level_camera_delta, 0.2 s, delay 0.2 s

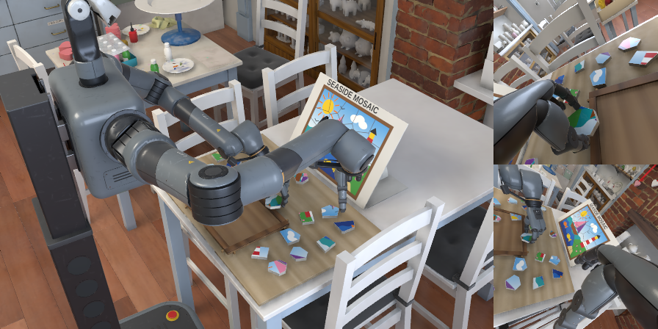R 192 887 1074, -1 100 0, 18 0 98, 96, tips 17 -13 122, 29 106 123, 6 107 125, -18 107 121. L 28 1112 1327, 1 100 0, -84 1 54, 29, tips 16 -15 124, 26 -77 125, 6 -44 66, -13 -41 59. Base. Camera 1903, -3 59 80, 100 6 0

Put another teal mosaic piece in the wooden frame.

R500500500t500500500m500500500r500500500 L459501479499571501486t501493499i500506499m500500500r500500500 B500500500
